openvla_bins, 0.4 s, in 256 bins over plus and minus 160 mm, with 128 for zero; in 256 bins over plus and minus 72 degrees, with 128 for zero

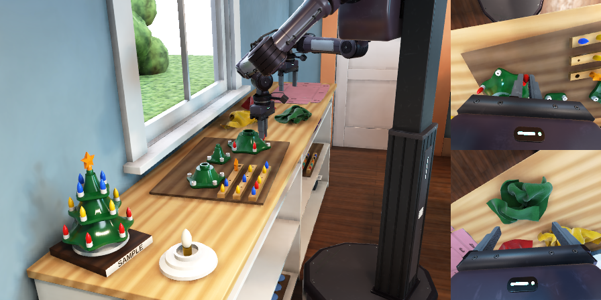R 306 -312 2106, 4 93 35, -64 30 -71, 110. L 143 -60 1643, 5 94 35, -54 32 -78, 12. Base. Camera 626, -4 -94 -35

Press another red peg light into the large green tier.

128 128 129 128 128 128 255 145 116 179 127 120 126 0 128 128 128
